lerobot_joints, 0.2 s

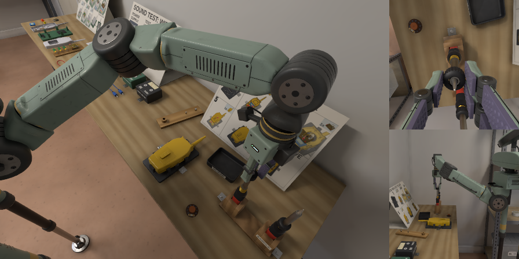R joints 14 118 91 71 62 98 -160, 574 -465 1013, 0 0 -100, 96 -29 0, 26. Torso joints 604. Base. Camera 299 -490 1407, 54 39 -75, 64 -76 6
{"j1.pos": 14.3, "j2.pos": 118.5, "j3.pos": 91.1, "j4.pos": 71.0, "j5.pos": 62.5, "j6.pos": 97.8, "j7.pos": -160.2, "grip.pos": 22, "t1.pos": 603.9, "forward.pos": 0.0, "left.pos": 0.0, "turn_left.pos": 0.0}

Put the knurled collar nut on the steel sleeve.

{"j1.pos": 13.6, "j2.pos": 117.4, "j3.pos": 91.7, "j4.pos": 73.0, "j5.pos": 63.1, "j6.pos": 96.1, "j7.pos": -160.9, "grip.pos": 0, "t1.pos": 603.9, "forward.pos": 0.0, "left.pos": 0.0, "turn_left.pos": 0.0}
